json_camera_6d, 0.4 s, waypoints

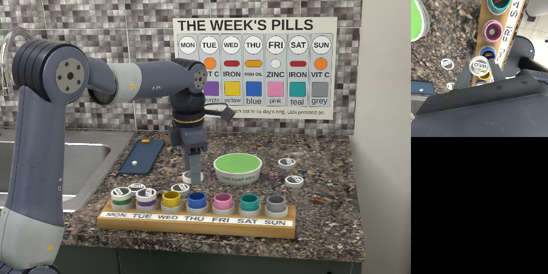R -28 80 1290, 5 92 39, 27 36 -89, 45. Base. Camera 1535, -4 -92 -39
{"arm": {"position": [-0.028, 0.080, 1.290], "rotation": [0.962, -0.150, 0.228, 0.268, 0.364, -0.892], "gripper": 0.045}, "base": [0.000, 0.000, 0.000]}

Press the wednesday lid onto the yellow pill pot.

{"arm": {"position": [-0.078, 0.095, 1.283], "rotation": [0.962, -0.145, 0.230, 0.268, 0.365, -0.892], "gripper": 0.041}, "base": [0.000, 0.000, 0.000]}
